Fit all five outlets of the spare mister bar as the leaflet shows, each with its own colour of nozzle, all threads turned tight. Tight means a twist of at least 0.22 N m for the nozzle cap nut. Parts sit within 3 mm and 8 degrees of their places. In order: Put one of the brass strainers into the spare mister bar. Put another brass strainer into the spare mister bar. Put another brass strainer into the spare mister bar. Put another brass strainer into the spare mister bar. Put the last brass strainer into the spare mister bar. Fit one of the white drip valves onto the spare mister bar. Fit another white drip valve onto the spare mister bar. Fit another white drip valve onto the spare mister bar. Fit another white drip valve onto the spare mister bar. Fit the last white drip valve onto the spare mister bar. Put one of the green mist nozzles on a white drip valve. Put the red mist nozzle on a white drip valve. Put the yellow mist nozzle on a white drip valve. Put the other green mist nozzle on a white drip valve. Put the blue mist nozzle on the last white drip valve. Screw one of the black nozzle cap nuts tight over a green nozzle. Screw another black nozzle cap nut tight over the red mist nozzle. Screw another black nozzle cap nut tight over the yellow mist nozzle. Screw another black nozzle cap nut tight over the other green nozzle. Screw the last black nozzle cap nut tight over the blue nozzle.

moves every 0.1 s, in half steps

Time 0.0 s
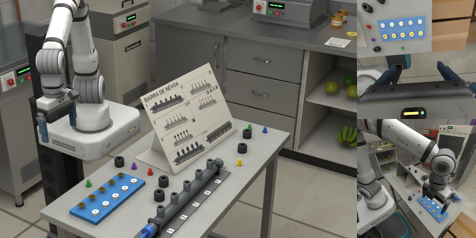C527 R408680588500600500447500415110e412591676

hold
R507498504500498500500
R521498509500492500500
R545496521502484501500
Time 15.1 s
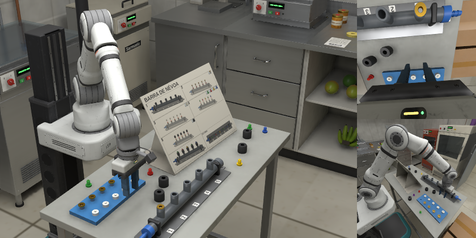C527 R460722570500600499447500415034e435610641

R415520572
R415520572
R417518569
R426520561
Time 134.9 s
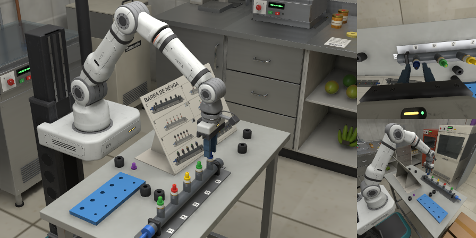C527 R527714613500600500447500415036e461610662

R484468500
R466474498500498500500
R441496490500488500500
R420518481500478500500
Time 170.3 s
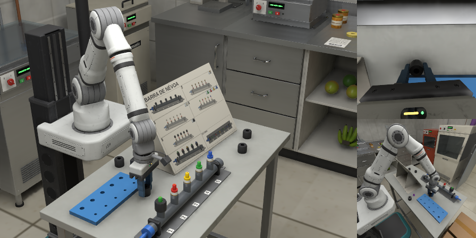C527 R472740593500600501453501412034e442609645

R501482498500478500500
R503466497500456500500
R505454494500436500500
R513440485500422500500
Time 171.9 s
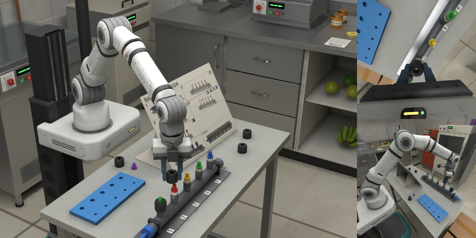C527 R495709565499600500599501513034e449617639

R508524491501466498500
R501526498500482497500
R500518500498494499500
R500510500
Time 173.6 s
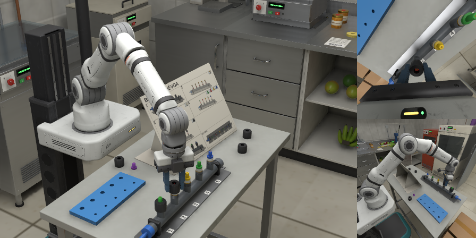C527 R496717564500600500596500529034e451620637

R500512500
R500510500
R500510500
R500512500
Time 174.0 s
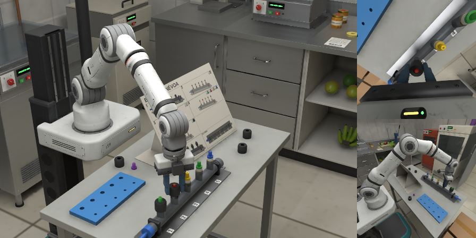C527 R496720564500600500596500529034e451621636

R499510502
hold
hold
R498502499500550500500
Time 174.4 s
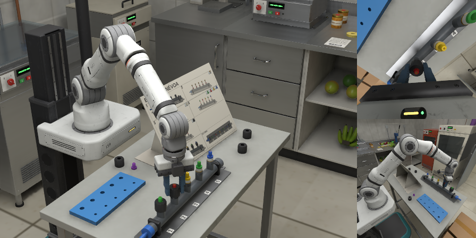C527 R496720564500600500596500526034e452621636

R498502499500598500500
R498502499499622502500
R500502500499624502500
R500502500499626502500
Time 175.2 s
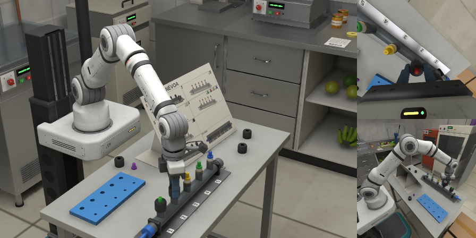C527 R496720565500600500519500402034e451621636

R500502500502624501500
R500502500500624500500
R501502498499624502500
R501502498500624500500
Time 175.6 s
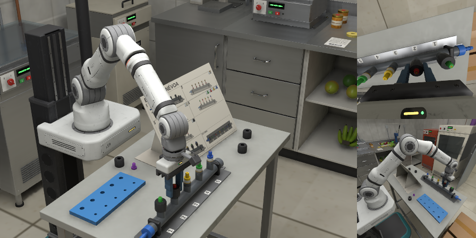C527 R496720565500600500428500431034e452621636

R501502498500624500500
R501502498499624502500
R501502498499624502500
R501502498502624501500
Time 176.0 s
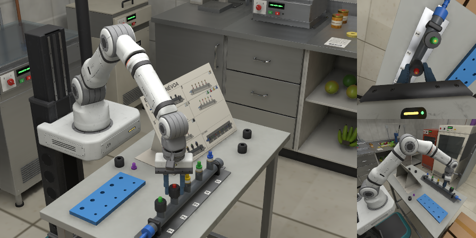C527 R496721565500600500401500513034e452621636

R500502497500624503500
R500502497500624503500
R500502497499624502500
R500502497499624502500
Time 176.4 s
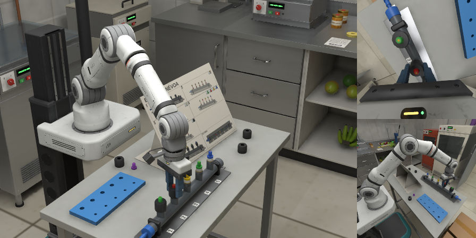C527 R497721565500600500448500586034e452621636

R500502497500624503500
R500502497500624503500
R498502499499622502500
R498502499500618500500
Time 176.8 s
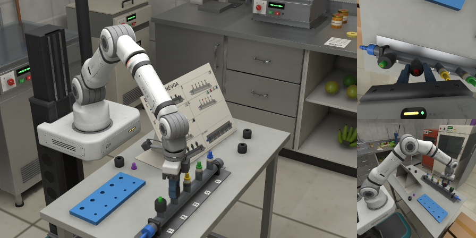C527 R497721565500600500533500594034e452621636

R498502499500608500500
R498502499499570502500
hold
hold
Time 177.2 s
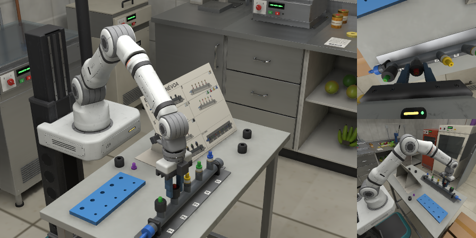C527 R497721565500600500568500573034e452621636

hold
R500500500500500500500
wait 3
R500500500500500500510
R500500500500500500509
hold
hold
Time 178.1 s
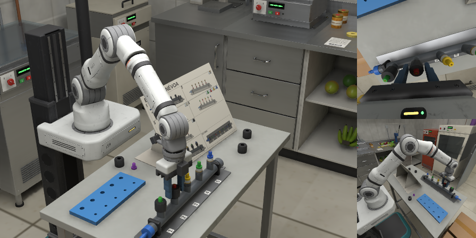C527 R497721564500600500569500573043e452621636

R500500500500480500500
R498498499500436500500
R498498499500396500500
R498500499500378500500
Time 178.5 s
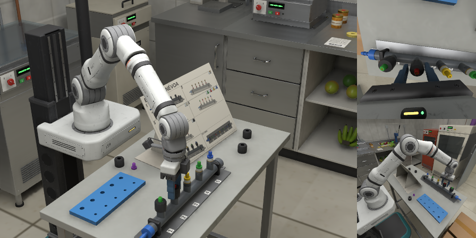C527 R496721564500600500523500597043e452621636

R500500500500376500500
R500500500501376498500
R500498503501376498500
R499500502500376500500
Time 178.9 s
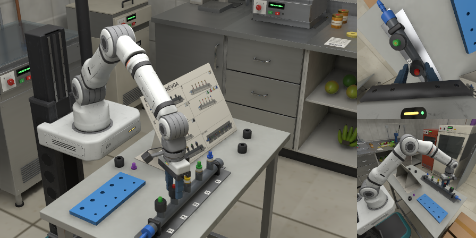C527 R496721564500600500439500579043e452621636

R500500500500378500500
R500500500500378500500
R500500500501376498500
R499498502501376498500
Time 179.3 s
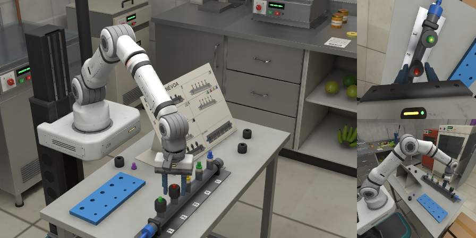C527 R496721564500600500400500502043e452621636

R500498500500376500500
R500500500500376500500
R502500501500376500500
R500500500500376500500
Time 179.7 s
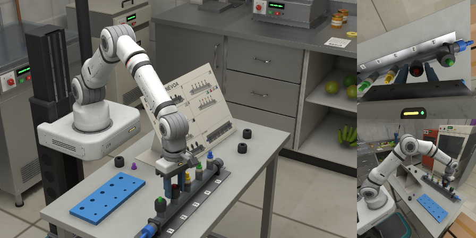C527 R497721564500600500436500423043e452621636

R499500502500376500500
R499500502500378500500
R500500500500378500500
R500498500501376498500
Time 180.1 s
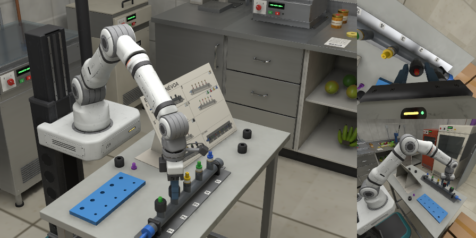C527 R496721565500600500519500402043e452621636

R500498500501384498500
R498500499500404500500
R498500499500432500485
R500500500500466500500
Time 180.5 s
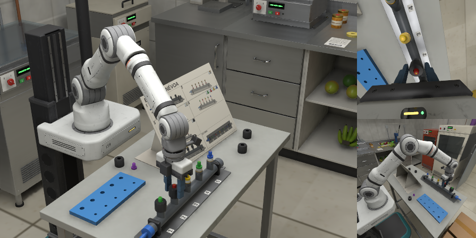C527 R496721564500600500570500429043e452621636

R499500502500490500500
hold
hold
hold
R500500500500518500500
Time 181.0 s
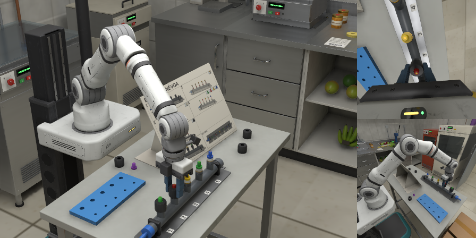C527 R496721564500600500573500432034e452621636

R500500500500564500490
R500500500500604500500
R500500500499622502500
R500500500499624502500
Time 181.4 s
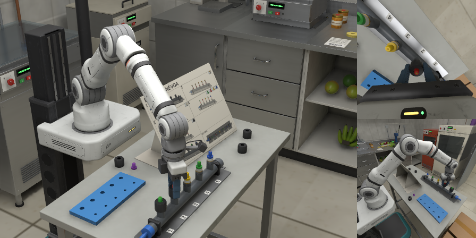C527 R496721565500600500519500402034e452621636

R501500498499624502500
R501500498499624502500
R501500498499624502500
R501500498499624502500
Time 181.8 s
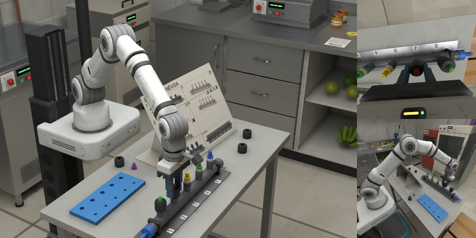C527 R496721565500600500435500424034e452621636

R501500498499624502500
R501500498499622502500
R500500497499622502500
R500500497500624503500
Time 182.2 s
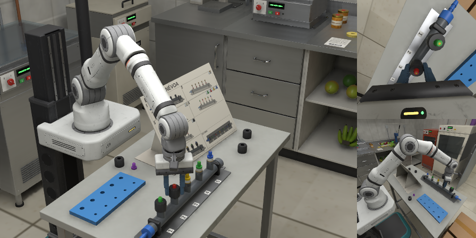C527 R496721565501600500400501502034e452621636

R500500497500624503500
R500500497500624503500
R500500497500624503500
R498500496500624503500
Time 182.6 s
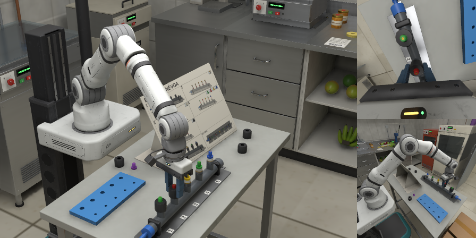C527 R497721565501600500439500579034e452621636

R498500496500624503500
R497500497500624503500
R497500497500624503500
R497500497500616503500
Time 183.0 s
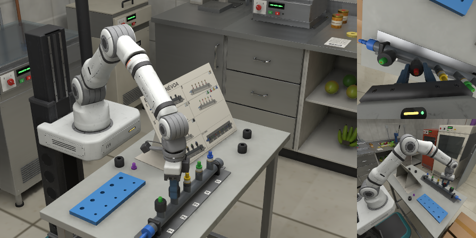C527 R497721565500600500523500597034e452621636

R498500499499596502500
R498500499499568502500
R498500499500534500500
hold
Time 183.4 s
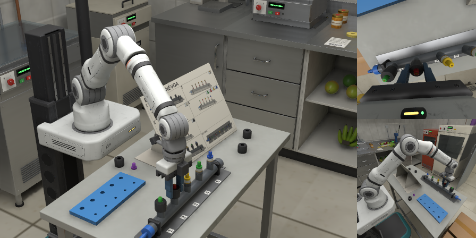C527 R497721564500600500567500574034e452621636

hold
R498500499500500500510
R498500499500500500509
hold
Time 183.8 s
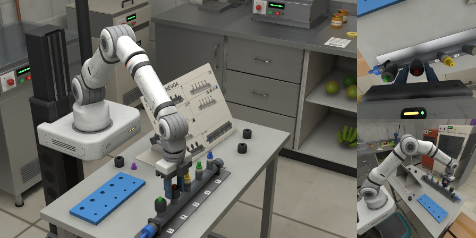C527 R496721564500600500568499573044e452621636

hold
R499498502500482500500
R500498500500436500500
R500500500500396500500
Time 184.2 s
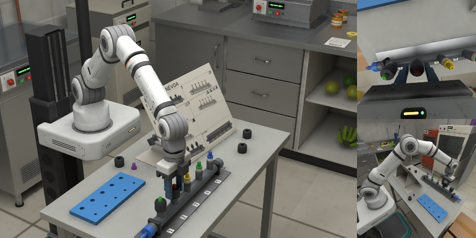C527 R496721564500600500553500585043e452621636

R500500500500378500500
R500500500500376500500
R500498500500376500500
R502500501501376498500
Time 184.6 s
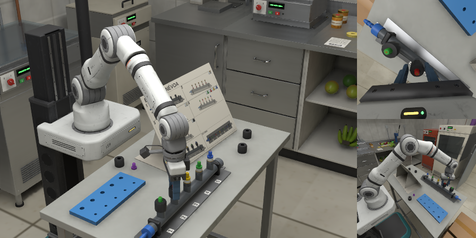C527 R496721564500600500468500595043e452621636

R502500501501376498500
R499500502500378500500
R499500502500378500500
R500500500500376500500
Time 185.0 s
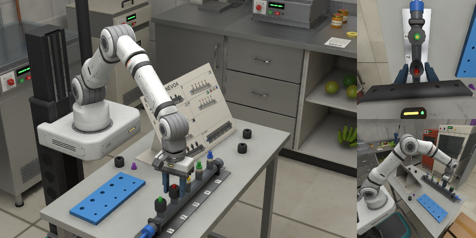C527 R496721564500600500411500545043e452621636

R500500500501376498500
R500498500501376498500
R500498500500376500500
R500500500500376500500
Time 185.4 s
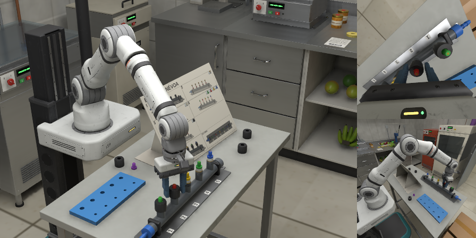C527 R496721564500600500414500449043e452621636

R499500502500376500500
R499500502500376500500
R499498502500378500500
R500500500500378500500
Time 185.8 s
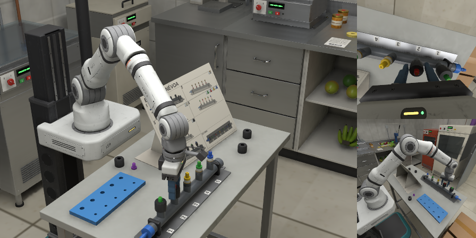C527 R496721565500600500486500401043e452621636

R498500499501376498500
R498500499501384498500
R500498500500404500500
R500500500500432500485
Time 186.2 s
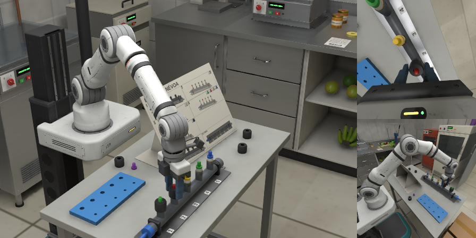C527 R496721564500600500562500421043e452621636

R500500500500466500500
R500500500500490500500
hold
hold
hold
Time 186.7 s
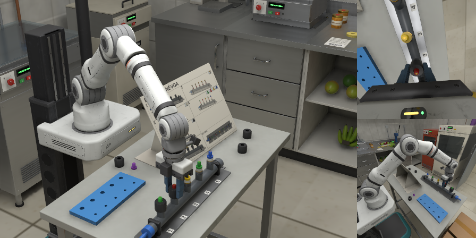C527 R496721564500600500573500432034e452621636

R500498500500518500500
R502498501500564500490
R502498501500604500500
R502500501499622502500
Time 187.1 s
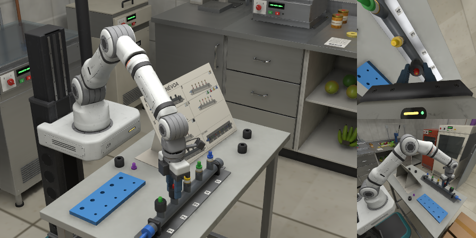C527 R496721565500600500541500409034e452621636

R502500501499624502500
R503500500499624502500
R503500500500626500500
R501500498500626500500
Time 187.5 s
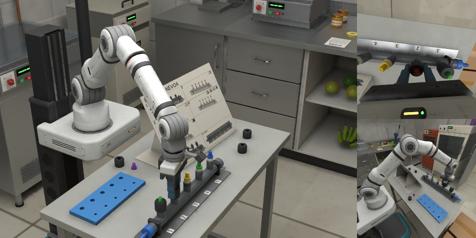C527 R496721565500600501454500411034e452621636

R501500498499624502500
R503500497499624502500
R503500497499624502500
R501500496499624502500
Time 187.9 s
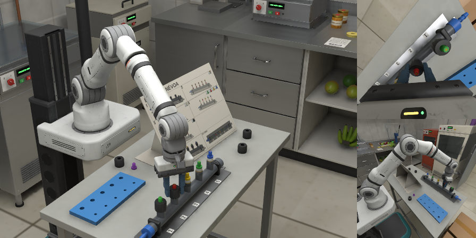C527 R496721565500600501402501479034e452621636

R501500496499624502500
R500500497499626502500
R500500497500626503500
R498500496500624503500
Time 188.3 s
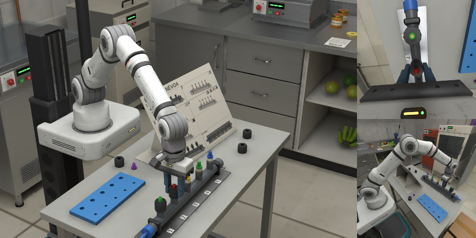C527 R497721565501600500423500564034e452621636

R498500496500624503500
R498500496500624503500
R497500497500624503500
R497500497500624503500
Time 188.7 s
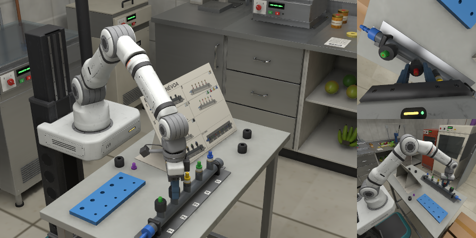C527 R497722565501600500501500600034e452621636

R497500497500616503500
R497498497500596503500
R498498499500570500500
R497498500500536500500
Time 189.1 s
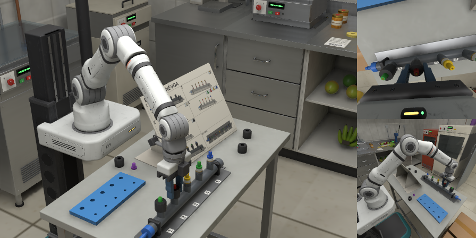C527 R497722564500600500564500576034e452621636

hold
hold
R497498500500500500510
R497498500500500500509
hold
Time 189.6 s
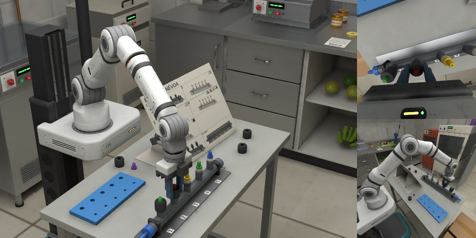C527 R497722564500600500568500573034e452621636

hold
R500500500500496500500
R500500500500460500500
R500500500500414500500
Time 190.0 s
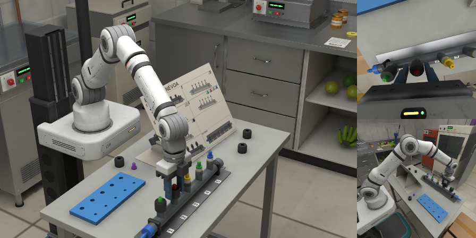C527 R496721564500600500560500580043e452621636

R500500500500384500500
R500500500500376500500
R500500500501376498500
R500500500501376498500
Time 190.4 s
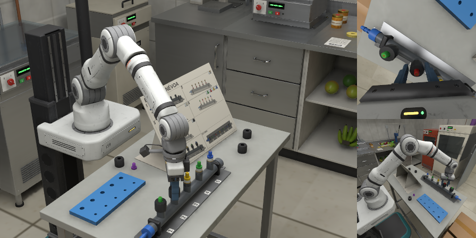C527 R496722564500600500490500599043e452621636

R500500500500376500500
R500500500500376500500
R502498501500378500500
R500498500501378498500
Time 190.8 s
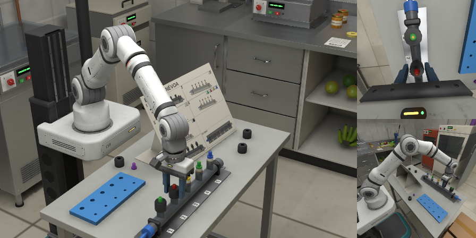C527 R496722564500600500411500545043e452621636

R499500502501376498500
R499500502500376500500
R500500500500376500500
R500498500500376500500
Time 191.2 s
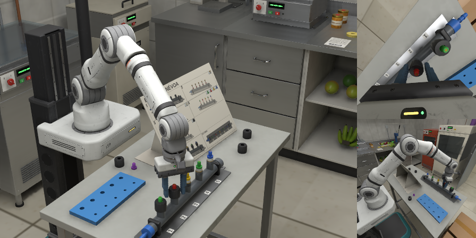C527 R496722565500600500405500469043e452621636

R500500500500376500500
R499500502500376500500
R500500500501378498500
R500498500501378498500
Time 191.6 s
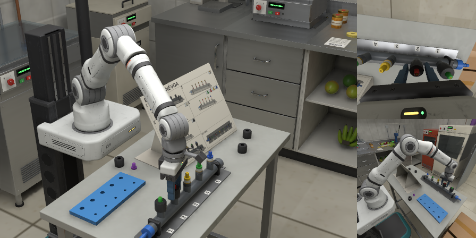C527 R496722565500600500475500403043e452621636

R500500500500376500500
R499500502500376500500
R500500500500394500500
R498498499500416500482
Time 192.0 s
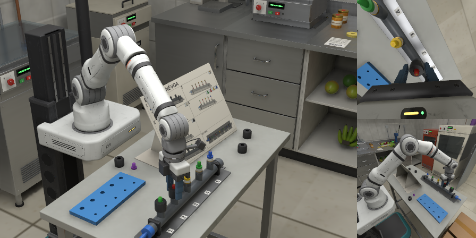C527 R496722565500600500556500417043e452621636

R500500500500450500500
R500500500500480500500
hold
hold
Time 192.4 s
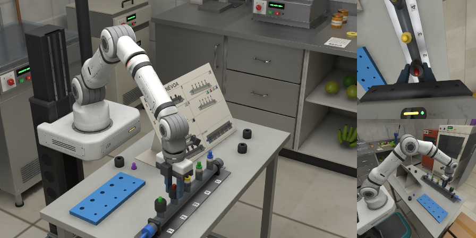C527 R496722565500600500573500432034e452621636

hold
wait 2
R500500500500548500500
R500500500500598500500
R500500500500620500500
